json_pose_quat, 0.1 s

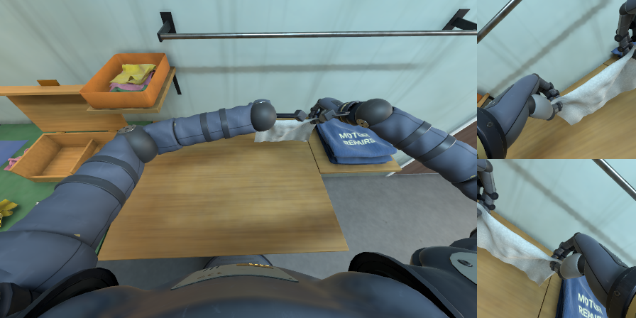R 588 -316 1038, 29 11 -95, 95 9 30, 1, tips 17 42 123, 21 57 125, 4 59 125, -12 53 121, -28 55 110. L 588 -124 1040, 29 -11 -95, -95 10 -30, 0, tips 16 -43 122, 21 -58 125, 4 -58 124, -13 -54 122, -27 -56 110. Base. Head -3 54. Camera 123 -4 1454, 58 -3 -81, -5 -100 0
{"right": {"position": [0.588, -0.316, 1.038], "rotation": [0.071, 0.661, 0.733, 0.141], "gripper": 0.001, "thumb": [0.017, 0.042, 0.123], "index": [0.021, 0.057, 0.125], "middle": [0.004, 0.059, 0.125], "ring": [-0.012, 0.053, 0.121], "little": [-0.028, 0.055, 0.110]}, "left": {"position": [0.588, -0.124, 1.040], "rotation": [0.072, -0.657, 0.737, -0.139], "gripper": 0.000, "thumb": [0.016, -0.043, 0.122], "index": [0.021, -0.058, 0.125], "middle": [0.004, -0.058, 0.124], "ring": [-0.013, -0.054, 0.122], "little": [-0.027, -0.056, 0.110]}, "base": [0.000, 0.000, 0.000], "head": [-0.049, 0.951]}

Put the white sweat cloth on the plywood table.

{"right": {"position": [0.576, -0.335, 1.020], "rotation": [0.075, 0.661, 0.733, 0.144], "gripper": 0.000, "thumb": [0.017, 0.048, 0.120], "index": [0.020, 0.051, 0.123], "middle": [0.004, 0.056, 0.124]}, "left": {"position": [0.577, -0.143, 1.022], "rotation": [0.077, -0.657, 0.736, -0.144], "thumb": [0.016, -0.048, 0.120], "index": [0.021, -0.053, 0.123], "middle": [0.004, -0.057, 0.124]}, "head": [-0.048, 0.951]}
